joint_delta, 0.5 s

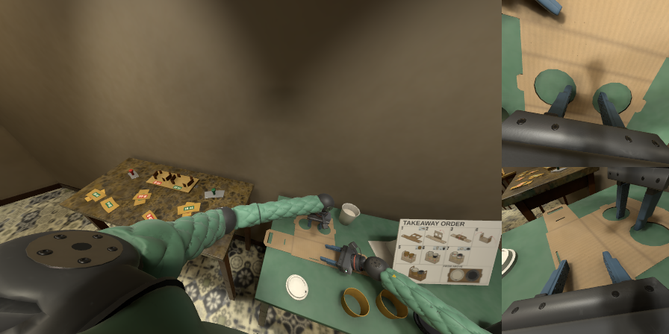R joints 35 48 -75 95 -60 28 -83, 647 -111 17, 14 86 -49, 99 -16 0, 63. L joints 41 13 -61 76 41 -89 61, 779 -33 13, 0 0 -100, -18 98 0, 49. Torso joints 924. Base. Camera 137 36 875, 69 37 -63, 47 -89 0

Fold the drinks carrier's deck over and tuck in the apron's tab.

R501498494496494499504500 L501500501501500500500451 T499 B500500500
